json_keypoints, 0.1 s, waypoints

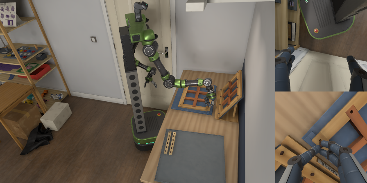R 537 -482 863, -8 7 -99, -35 93 9, 0, tips 0 -9 145, 12 8 147, -12 2 145. L 90 215 684, 7 -3 -100, -92 39 -7, 126, tips 0 75 145, 12 -74 147, -12 -74 147. Base. Camera -142 -1860 2205, 2 80 -60, 98 -13 -13
{"right": {"points": [545.7, -490.5, 982.3, 540.2, -491.2, 862.0, 533.1, -472.6, 863.9], "thumb": [0.0, -8.6, 144.9], "index": [11.5, 7.9, 147.0], "middle": [-11.5, 2.1, 144.7]}, "left": {"points": [81.8, 218.8, 803.9, 22.9, 243.7, 678.8, 157.1, 187.0, 689.6], "thumb": [0.0, 75.2, 145.4], "index": [11.5, -74.1, 146.5], "middle": [-11.5, -74.1, 146.5]}, "base": [0.0, 0.0, 0.000]}

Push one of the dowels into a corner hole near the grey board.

{"right": {"points": [549.5, -492.4, 967.5, 540.6, -490.9, 847.4, 533.7, -472.3, 849.8], "thumb": [0.0, -3.8, 142.9], "index": [11.5, -2.4, 142.5], "middle": [-11.5, 0.9, 144.1]}, "left": {"points": [81.8, 219.2, 803.8, 22.9, 244.1, 678.7, 157.1, 187.4, 689.5]}, "base": [0.2, 0.6, 0.000]}
